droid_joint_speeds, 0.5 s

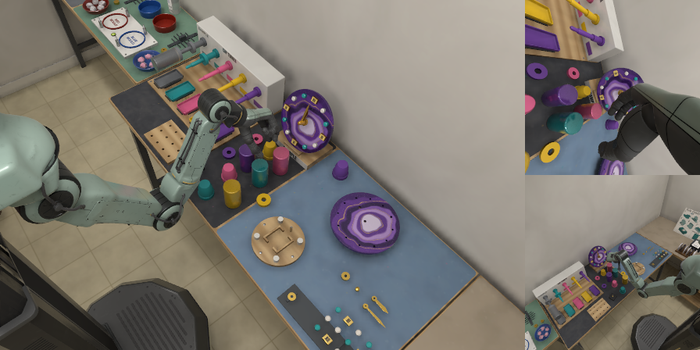R joints -6 26 119 -13 -104 -37, 654 -1 207, 13 -49 -86, 91 40 -9, 58, tips 19 18 149, 31 95 150, 8 95 149, -13 48 80. Torso joints 604. Base. Camera 131 -614 1210, 36 44 -82, 78 -63 1

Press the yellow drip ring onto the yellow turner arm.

[0.55, -0.35, -0.02, 0.69, 0.24, 0.57, 0.50, 0.000, 0.000, 0.000, 0.000, 0.000, 0.000, 0.000, 0.000, 0.000, 0.000, 0.000, 0.000, 0.000, 0.000, 0.000, 0.000]
